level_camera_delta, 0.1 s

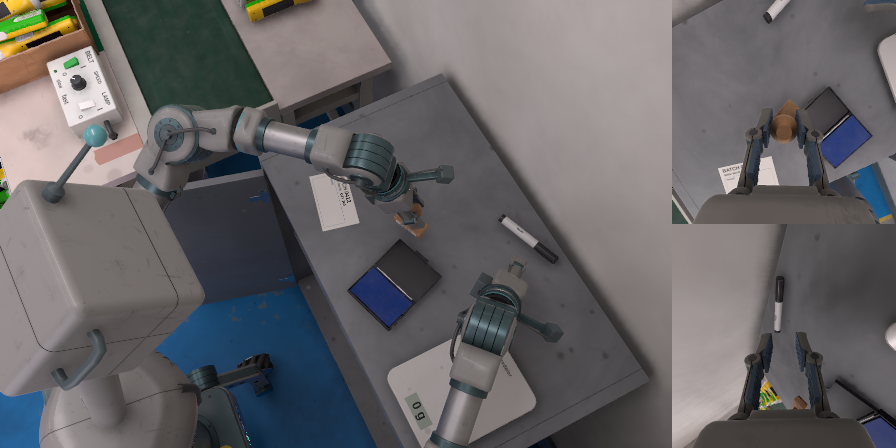R 277 1036 341, 38 68 62, -38 73 -57, 30. L 112 1027 453, 41 91 -1, -4 0 -100, 29. Base. Camera 1554, -3 92 39, 100 3 0

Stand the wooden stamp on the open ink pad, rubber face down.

R500501500 L476500449500504501471 B500500500
